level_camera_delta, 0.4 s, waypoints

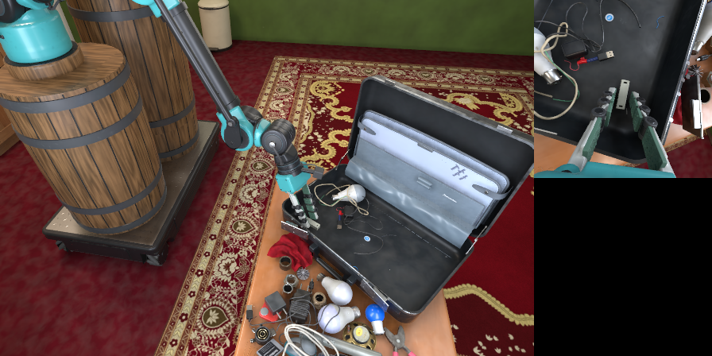R 105 732 613, 33 90 -28, -65 0 -76, 28. Camera 761, -1 69 73, 100 2 0

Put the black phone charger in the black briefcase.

R500453500500502500500
